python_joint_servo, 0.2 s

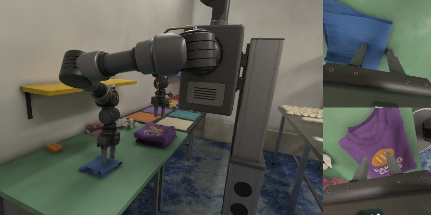R joints 97 41 -120 131 -67 -12 100, 383 -274 142, 0 0 -100, -97 25 0, 42. L joints 82 11 -121 93 -60 -10 -8, 464 124 18, 0 5 -100, 0 -100 -5, 50. Torso joints 776. Base. Camera -48 778 467, 36 -90 -23, -92 -38 6
right.servo_j([1.690, 0.715, -2.097, 2.283, -1.162, -0.217, 1.754])
right.gripper.move(0.042)
left.servo_j([1.424, 0.189, -2.116, 1.624, -1.052, -0.180, -0.134])
left.gripper.move(0.050)
torso.move(0.776)
base.move(0.000, 0.000, 0.000)

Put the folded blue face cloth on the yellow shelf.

left.servo_j([1.415, 0.188, -2.120, 1.613, -1.046, -0.185, -0.141])
